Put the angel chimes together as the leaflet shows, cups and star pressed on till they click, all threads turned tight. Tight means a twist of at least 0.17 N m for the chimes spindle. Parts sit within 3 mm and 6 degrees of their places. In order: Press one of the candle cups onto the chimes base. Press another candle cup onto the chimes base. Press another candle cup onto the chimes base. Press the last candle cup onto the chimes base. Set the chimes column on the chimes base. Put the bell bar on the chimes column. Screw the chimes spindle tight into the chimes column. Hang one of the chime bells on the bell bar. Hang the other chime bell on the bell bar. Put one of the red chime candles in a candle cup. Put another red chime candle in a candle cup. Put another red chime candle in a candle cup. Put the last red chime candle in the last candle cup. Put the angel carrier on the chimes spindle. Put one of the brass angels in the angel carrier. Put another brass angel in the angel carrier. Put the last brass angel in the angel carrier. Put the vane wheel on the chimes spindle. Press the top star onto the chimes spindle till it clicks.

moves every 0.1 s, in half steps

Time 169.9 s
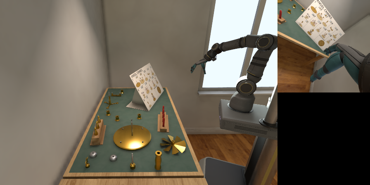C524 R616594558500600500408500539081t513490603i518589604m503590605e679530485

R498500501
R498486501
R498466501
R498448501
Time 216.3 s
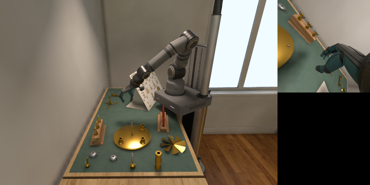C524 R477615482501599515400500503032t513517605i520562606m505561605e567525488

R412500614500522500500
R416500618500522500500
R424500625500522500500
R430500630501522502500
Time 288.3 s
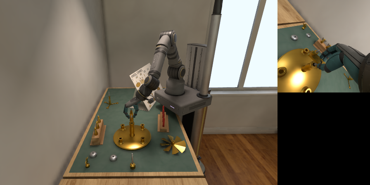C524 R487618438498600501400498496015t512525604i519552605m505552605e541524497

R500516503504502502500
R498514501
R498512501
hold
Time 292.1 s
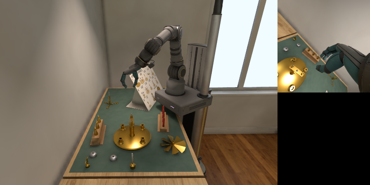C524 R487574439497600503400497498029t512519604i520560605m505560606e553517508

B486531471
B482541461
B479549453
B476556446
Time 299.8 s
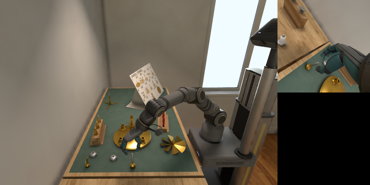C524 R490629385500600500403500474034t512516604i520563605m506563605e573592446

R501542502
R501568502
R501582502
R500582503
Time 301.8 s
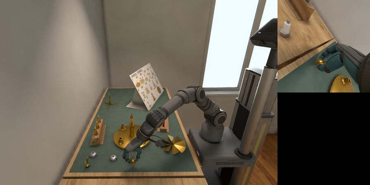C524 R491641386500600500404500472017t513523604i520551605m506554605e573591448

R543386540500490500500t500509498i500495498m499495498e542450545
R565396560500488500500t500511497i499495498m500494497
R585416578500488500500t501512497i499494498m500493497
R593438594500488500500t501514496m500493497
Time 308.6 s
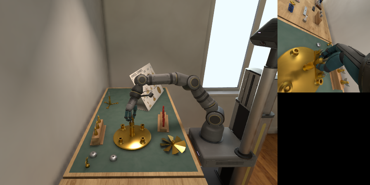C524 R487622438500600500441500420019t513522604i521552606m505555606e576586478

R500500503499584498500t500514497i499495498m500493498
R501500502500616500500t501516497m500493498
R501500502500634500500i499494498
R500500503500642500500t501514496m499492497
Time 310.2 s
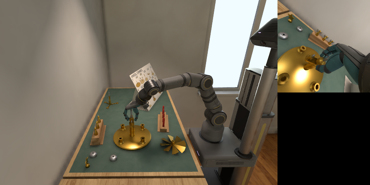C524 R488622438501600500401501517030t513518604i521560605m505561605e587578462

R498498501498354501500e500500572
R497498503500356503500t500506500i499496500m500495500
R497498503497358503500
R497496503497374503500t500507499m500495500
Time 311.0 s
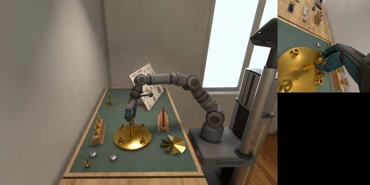C524 R487622438500600500440500420021t513521605i520554605m505556605e576586478

R501500502500584500500t499502500i500499500m500499500
R501500502500616500500t500507499i500499499m500497499
R501500502500634500500t501509498i499498499m500496499
R500498503498642501500t501508498i499497499
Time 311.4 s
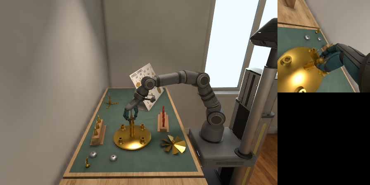C524 R488623438501600501405501470018t513524604i520554605m505556605e586578471

R498498501498644501500t501509498i499495499m500494498
R498496501500644503500t501509497i499494498
R498498501501642502500t501511497i499493498m500493497
R500496503503626503500t501506499i499497499m500496499
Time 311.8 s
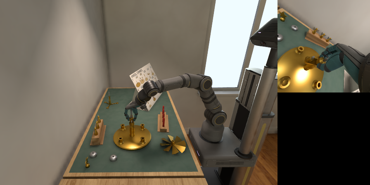C524 R487622438501600499412501548018t512524604i520554605m505555605e585579460

R500496503501600502500t500500501i500501500m500501500
R501496502501566502500t500499500i500502500m500502500
R501498502t500499499i500502500m500502500
Rt500499499i500502500m500503500
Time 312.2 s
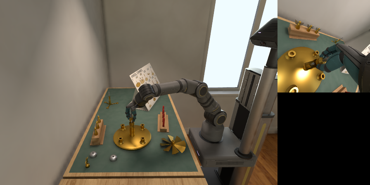C524 R488622438500600500435500576022t512522604i520556605m505557605e578585453

Rt500498500i500502500
hold
R500500500500500500500i500502500
hold
Rt501500500
R500500503500498500500t501498500i500502500m500502500
R500500503500484500500
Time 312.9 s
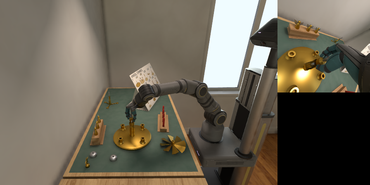C524 R488622438500600500436500577027t513520605i520559605m505559605e577586452

R500500503500464500500
R500500503500428500500
R501500502500396500500
R501500502500372500500
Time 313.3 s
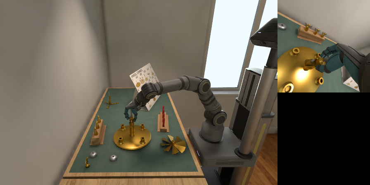C524 R487622438501600500415500552030t513518605i520561605m505561605e583580458

R501498502498362501500e541474569
R498498501498358501500
R498498504498356501500t500504500i500497500m500497500
R497498503498358501500t500506500i500495500m500495500
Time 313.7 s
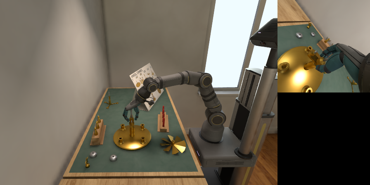C524 R488623438501600501403502477029t513519605i520560605m505560605e587578468

R497496503497364503500i500495500m500495500
R498496501496388501500t500505500i500495500m500495500
R500496503496418501500t499500500i500495500m500495500
R500498503497466500500i500495500m500499500
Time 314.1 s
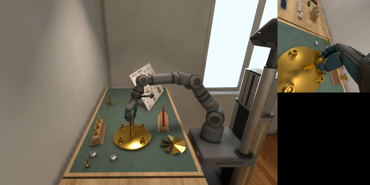C524 R487622438500600501438501421020t513522605i521555606m505555606e577585477

R498500501497512500500t500507498i499497499m500497499
R501500502499564498500t501514496i498495498m500495497
R501500502500602500500
R501500502500628500500
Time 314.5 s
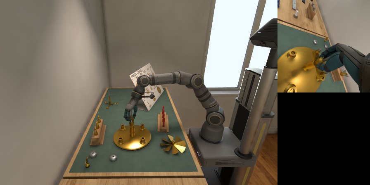C524 R488622438501600500423501437018t512524604i520554605m505554605e582582475

R500498500500638500500t503513497i499494498m500495498
R498498501498644501500t503514496i499493498m500493498
R498498501500644503500t503515495
R498498501500644503500t504516495i498492497m499492497
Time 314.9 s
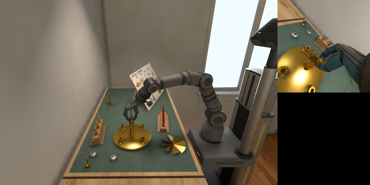C524 R488623438502600500400502510017t512525604i520554605m506555605e588578464

R498498501501638502500t503512497i499494498m499494498
R498498501501614502500t501504499i500498499m500498499
R500498503503582503500t499500500i500501500m501501500
R501498502501532502500t500499500i500502500m501502500
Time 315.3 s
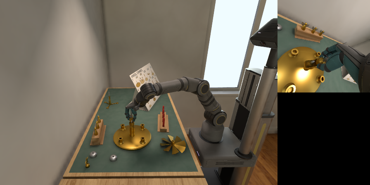C524 R487622438500600499428501570019t511523604i521555605m505555605e579584454

R501498502501486502500t500499500i500502500m500502500
R501498502500436500500t501498500i500503500m500503500
R501500502500398500500t501496500i500505500m500505500
R500500503500374500500t501496500m500503500
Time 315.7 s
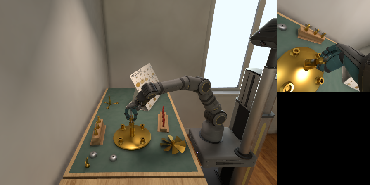C524 R488622438500600500415501552025t512521605i521558605m506559605e583581458

R501500502500362500500
R500498503501356502500e513490570
R498498501500356503500t500504500i499498500m500497500
R497498503497356503500t500506500i499496500m500495500
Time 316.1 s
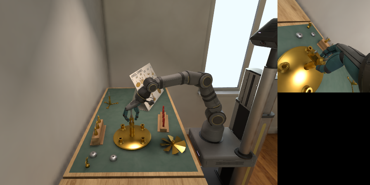C524 R488623438501600501403502477029t512519605i520561605m505560605e587578468

R497496503497364503500t500506500i500496500m500495500
R497496503496386501500t500505500i500496500m500495500
R498496504497418503500t500500499i500496500m500495500
R498498501497468500500i500496500m500500499
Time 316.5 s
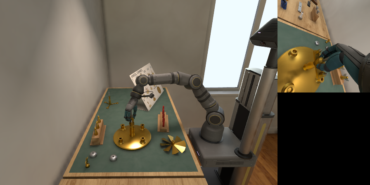C524 R487622438500600500438500421020t513522605i520556605m505555606e577585477

R501500502500514500500i500495500m500501499
R503500500499564498500t500507499i500498500m500496499
R501500502500602500500t501513498i499497499m500493499
R501500502500626500500
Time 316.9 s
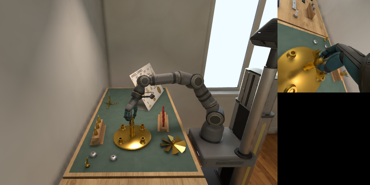C524 R488622438501600500423501437018t512524604i520554606m506554606e582581475

R500500500500638500500t503512497i499496498m499493497
R500500500498644501500t503513497i499494498m499492497
R498498501498646501500t503514496i499493498
R498498501500644503500t503515495i499492498m500491496
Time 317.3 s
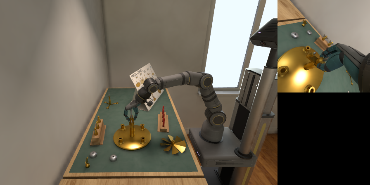C524 R488622438502600500400502510017t512525604i520555605m505554606e588578464

R498498501503638503500t502511496i499494498m500493497
R498498501503614503500t501504499i499498499m500498499
R500498500503584503500t500499500i500501500m500501500
R501498502501548502500i500502500m500502500
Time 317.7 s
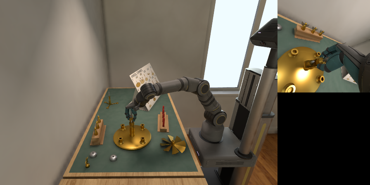C524 R487622438500600500428500570019t511523604i520555605m505554605e579584454

Rt501499500i500503500m500502500
R500500503500508500500t501498500i500503500m500503500
hold
Rt500498500
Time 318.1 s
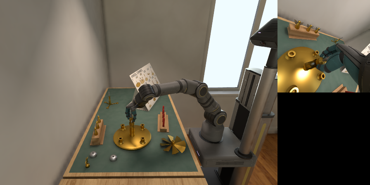C524 R488622438500600500436500577025t512521604i520558605m505558606e577586452

Rt500499500m500502500
R500500500500492500500t500497500i500502500m500503500
R500500500500476500500
R498500501500446500500t501498500
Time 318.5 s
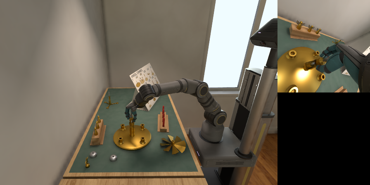C524 R487622438500600500431500572029t512519604i520560605m505561606e578585453

R500500503500412500500
R501500502500382500500
R501498502500366500500
R501498502500358500500
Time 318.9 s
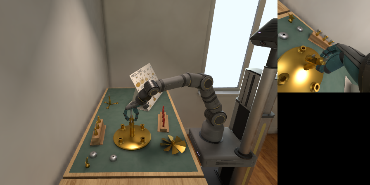C524 R488623438501600500401501517030t513518604i520560605m505561606e587578461

R500498503498356501500e499500571
R500498503497356503500t500505500i500496500m500494500
R497498503497360503500
R497496503497376503500t500505500i500496500m500494500
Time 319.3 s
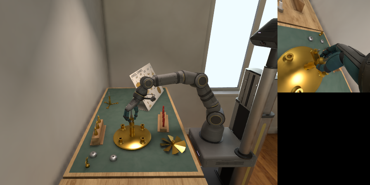C524 R488623438501600501419501441022t513522604i520557605m505556606e584580472

R497496503496402501500t500504500i500495500m500494499
Rt500499500m501494499
R500498503497490500500i500495500m501500500
R501500502500540500500t500505499i499499500m500498499
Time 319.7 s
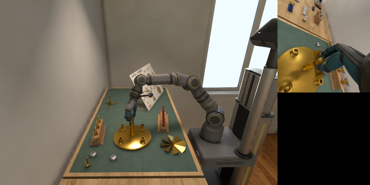C524 R487622438500600500440500420020t513521605i521554606m506554606e576586477

R503500500500584500500t501513497i499497499m500496498
R503500500500616500500t501517495i498493497m499492496
R501500502500634500500i499492497m499491496
R501498502498642501500t503516495
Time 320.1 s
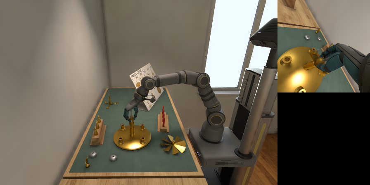C524 R488623438501600501405501470016t511524604i520554605m505553605e586579470

R500498500498644501500t504515496i499492498
R500498500500644503500
R498498501500644503500
R498498501503628503500t502508498i499496498m500495498
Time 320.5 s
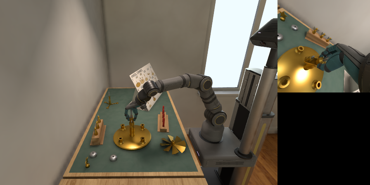C524 R488623438501600499412502547017t512524604i521554605m505553605e585579460

R500498500503600503500t499500500i500500499m500501500
Rt500499500i500501500
R500498500501512502500t500499500i500502501m500502500
R501498502500462500500t501499500i500503501m500502500
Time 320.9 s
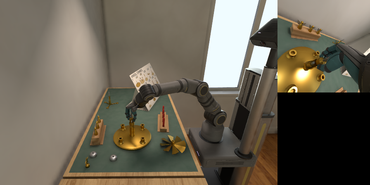C524 R487622438500600500430500571021t510522604i521556605m505555605e579585453

R500498503500416500500t501498500i500503500m500503500
R501498502498384501500t501495500i500504500m500505500
R501498502498366501500t501497500
R501498502498358501500t501498500
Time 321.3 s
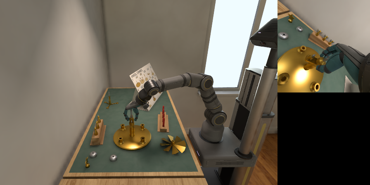C524 R488623438501600500401501517029t512519604i521560606m505560605e587578461

R500498503498356501500m501501500e499498571
R497498503498356501500t501506500i499494500m501495500
R497498503498358501500t501505500
R497496503497374503500t501505500i500494500m500495500
